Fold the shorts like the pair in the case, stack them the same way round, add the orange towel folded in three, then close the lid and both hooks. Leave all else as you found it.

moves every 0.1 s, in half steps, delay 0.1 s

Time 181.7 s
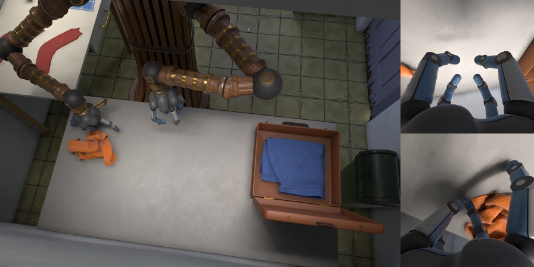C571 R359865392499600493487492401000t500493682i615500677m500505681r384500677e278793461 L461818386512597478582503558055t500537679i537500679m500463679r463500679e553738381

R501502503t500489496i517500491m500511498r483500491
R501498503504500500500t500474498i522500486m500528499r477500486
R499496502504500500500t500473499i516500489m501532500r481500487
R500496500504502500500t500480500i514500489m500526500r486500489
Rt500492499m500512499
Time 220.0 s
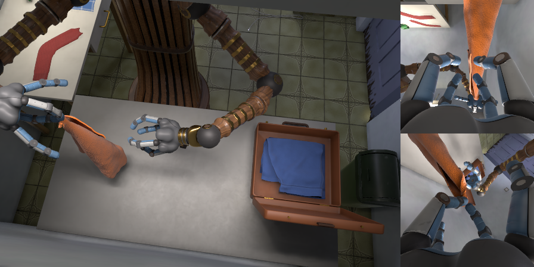C571 R391711340571570503570429502001t500489674i616500677m497509673r385500677e305735403 L437769346406531513512567427049t500534679i534500679m500466679r466500679e568788409

hold
hold
hold
L489498504
L479498504e491496485
L472500505e488496482
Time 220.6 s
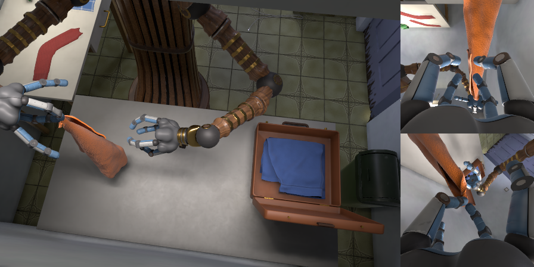C571 R391711340571570503570429502001t500489674i616500677m497509673r385500677e305735403 L435769346406531513512567427049t500534679i534500679m500466679r466500679e567788408

L467500506e486500483
L461500505e483498480
L459502504e482496477
L456500505e480498476
L456500507e478496475
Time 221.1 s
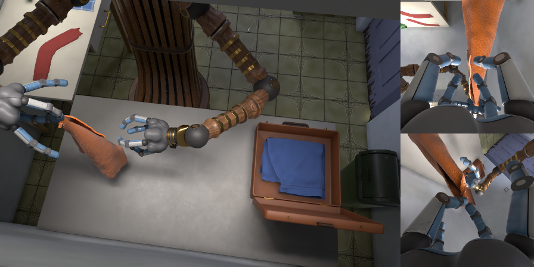C571 R391711340571570503570429502001t500489674i616500677m497509673r385500677e305735403 L424770347406531513512567427049t500534679i534500679m500466679r466500679e563786402

L453502508e477498477
L453502508499500502500e475500476
L456500507e477498477
L460500507
L462500508
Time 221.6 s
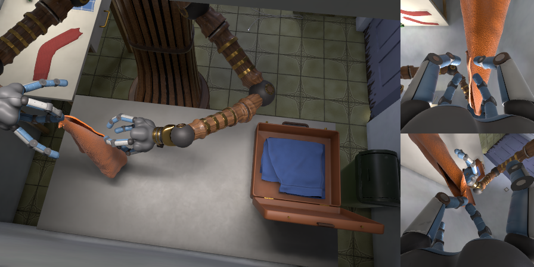C571 R391711340571570503570429502001t500489674i616500677m497509673r385500677e305735403 L412771348406531513511567427049t500534679i534500679m500466679r466500679e558785397

L463502510
L466502507
L470500509e483496484
L475500509e487492486
L477500508
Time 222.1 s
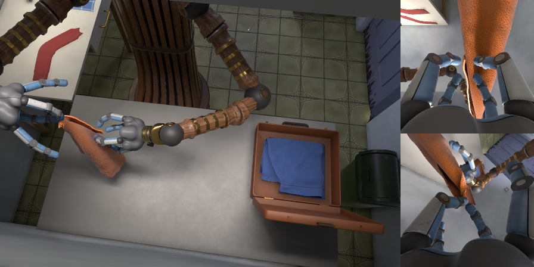C571 R391711340571570503570429502001t500489674i616500677m497509673r385500677e305735403 L403771350406531513511567427049t500534679i534500679m500466679r466500679e553784393

L480500507
L485500504
L489500504
L491500505
hold
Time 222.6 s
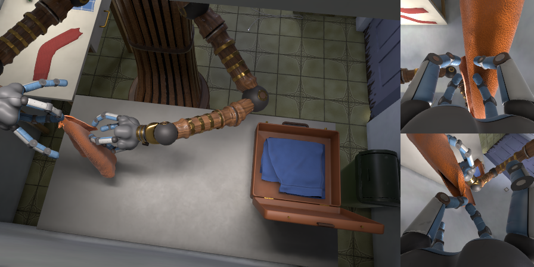C571 R391711340571570503570429502001t500489674i616500677m497509673r385500677e305735403 L399772350406530513512567427049t500534679i534500679m500466679r466500679e551784391

L498498504
hold
hold
hold
hold
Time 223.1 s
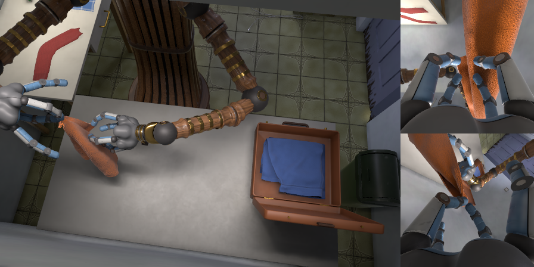C571 R391711340571570503570429502001t500489674i616500677m497509673r385500677e305735403 L399772350406530513512567427049t500534679i534500679m500466679r466500679e551784391

hold
hold
hold
hold
hold
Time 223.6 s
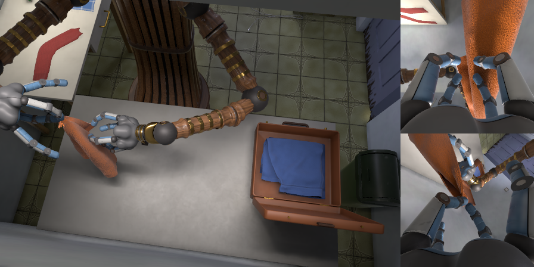C571 R391711340571570503570429502001t500489674i616500677m497509673r385500677e305735403 L399772350406530513512567427049t500534679i534500679m500466679r466500679e551784391

hold
hold
hold
hold
hold
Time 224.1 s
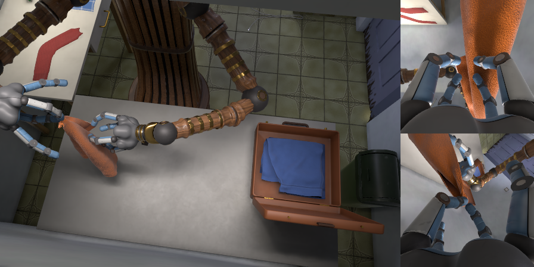C571 R391711340571570503570429502001t500489674i616500677m497509673r385500677e305735403 L399772350406530513512567427049t500534679i534500679m500466679r466500679e551784391

hold
hold
hold
hold
hold
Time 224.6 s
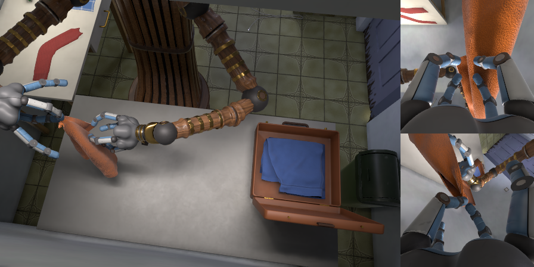C571 R391711340571570503570429502001t500489674i616500677m497509673r385500677e305735403 L399772350406530513512567427049t500534679i534500679m500466679r466500679e551784391

hold
hold
hold
hold
hold
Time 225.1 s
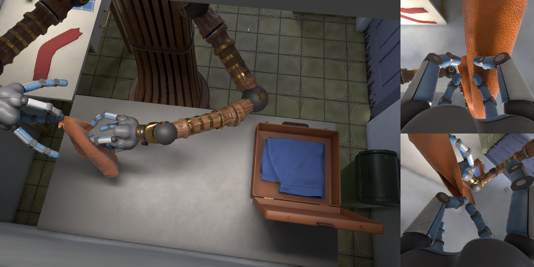C571 R391711340571570503570429502001t500489674i616500677m497509673r385500677e305735403 L399772350406530513512567427049t500534679i534500679m500466679r466500679e551784391

hold
hold
hold
hold
hold
R499504497 L510500502
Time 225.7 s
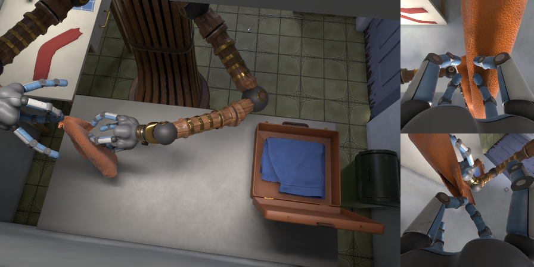C571 R391711340571570503570429502001t500489674i616500677m497509673r385500677e305735403 L399772350406530513512567427049t500534679i534500679m500466679r466500679e551784391

R497510492 L523500501499500497500
R498514488 L532502501e517498512
R498518488 L537502501499500497500e520500515
R497522488 L543504501e517502516
R497524488 L547506503499500497500
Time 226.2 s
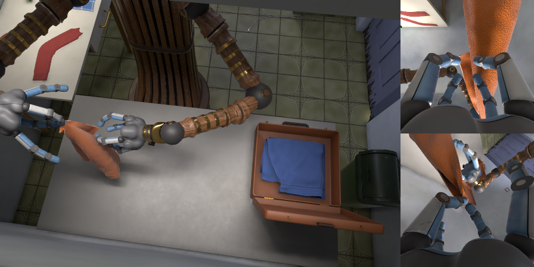C571 R390715337571570503570429502001t500489674i616500677m497509673r385500677e305737402 L407773350406532513513567426049t500534679i534500679m500466679r466500679e555784394

R498526490e500512500 L549510503500500496500
R497530492 L550512504
R494534493 L550512504499502497500e521508527
R495538496 L548514505500502496500
R496542498 L543518506501500494500
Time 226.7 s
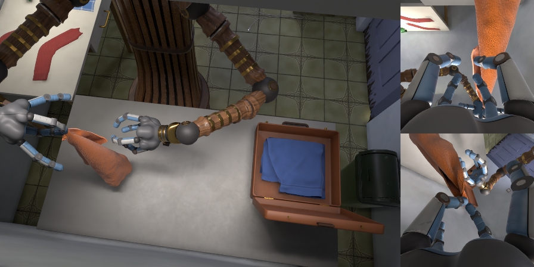C571 R389725334571570503570429502001t500489674i616500677m497509673r385500677e304743403 L422777350407535513515566426049t500534679i534500679m500466679r466500679e564787403

R498546499 L537522509500500496500
R497550501 L527524514500502496500
R497552503e495536507 L520526515499500493500e512500514
R499556508e493538512 L514530517499500493500e512496512
R501562518e492548514 L513532521499500493500
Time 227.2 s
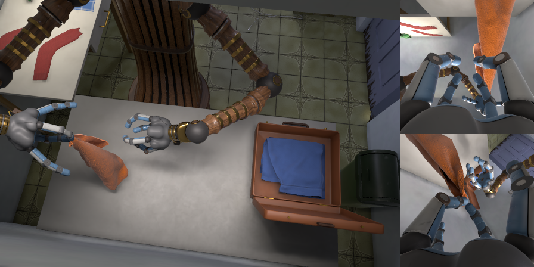C571 R389740333571570503570429502001t500489674i616500677m497509673r385500677e302754405 L430784353409540512518565426049t500534679i534500679m500466679r466500679e569789410

R503568529e489558519 L512536523499502493500
R503570538e486564527 L515540522499500493500
R504572547e487566531 L513546525501500494500
R504570552e488566534 L512548527499500493500
R505564554e489562535 L511550526499502493500
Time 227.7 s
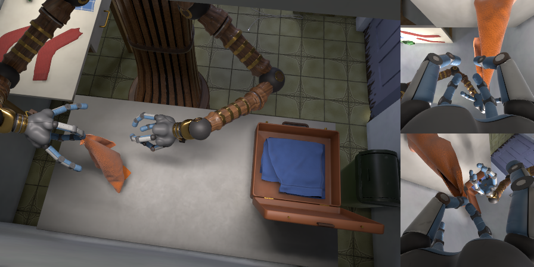C571 R391759344571570502570429502001t500489674i616500677m497509673r385500677e298772414 L433796359411545512522563425049t500534679i534500679m500466679r466500679e572792417

R505558554e492556534 L510554528499502491500
R504550552e493548532 L509556530499500491500
R506544548 L512556529499500493500
R506538548 L511558531499500493500
R506536548 L509558530499500493500e504516526
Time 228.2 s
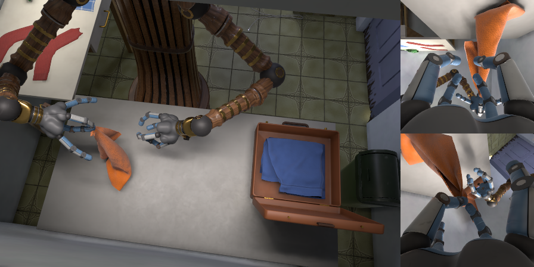C571 R392773357571570502570429502001t500489674i616500677m497509673r385500677e295786424 L436813366414550511526561425049t500534679i534500679m500466679r466500679e574797426

R506534548 L507558529501500494500e503514523
R504530547 L505556528501500494500e501514522
R504526547 L505554528498500495500e501514522
R504522545 L505552528498502495500e502512520
R506518542 L503548528500500496500e500512520
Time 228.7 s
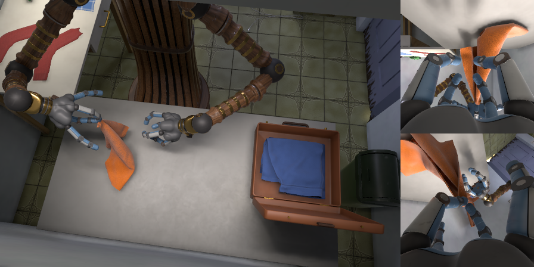C571 R394781368571570502570429502001t500489674i616500677m497509673r385500677e294795432 L438827373416554511528559424049t500534679i534500679m500466679r466500679e575801433

R505516539 L502546525501500494500
R504514537 L504542521
R502510531 L503538519500500496500
R501506529 L503532519
R502506525 L502526516499500497500
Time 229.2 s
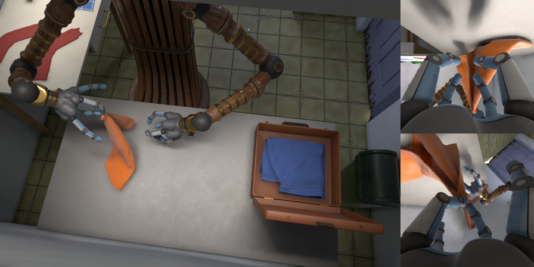C571 R395785378571570502570429502001t500489674i616500677m497509673r385500677e294802439 L439840379418557511530558424049t500534679i534500679m500466679r466500679e575805440

L501514509
R500500504
hold
R499498502500498500500
R498498504
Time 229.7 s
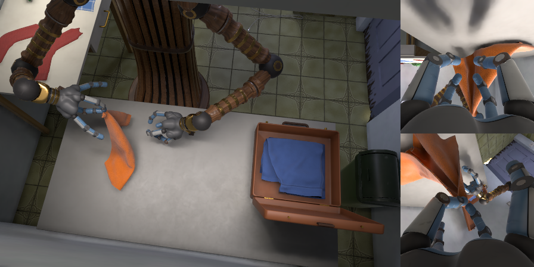C571 R395786380571570503570429502001t500489674i616500677m497509673r385500677e295803440 L439842380419557511531558424049t500534679i534500679m500466679r466500679e575805441

hold
hold
hold
hold
hold
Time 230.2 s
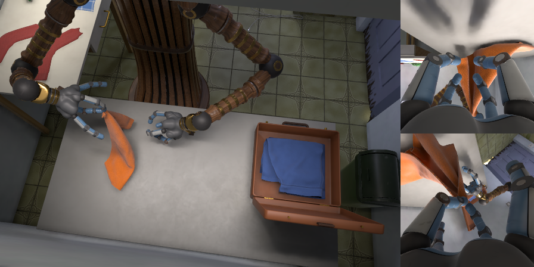C571 R395786380571570503570429503001t500489674i616500677m497509673r385500677e295803440 L439842380419557511531558424049t500534679i534500679m500466679r466500679e575805441

hold
hold
hold
hold
hold
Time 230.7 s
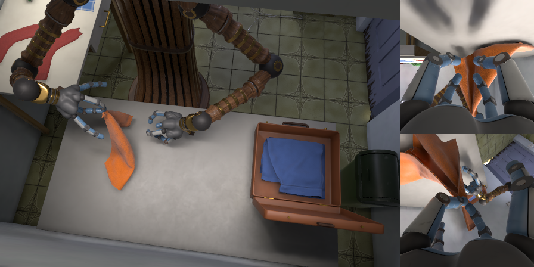C571 R395786380571570503570429503001t500489674i616500677m497509673r385500677e295803440 L439842380419557511531558424049t500534679i534500679m500466679r466500679e575805441

hold
hold
hold
hold
hold
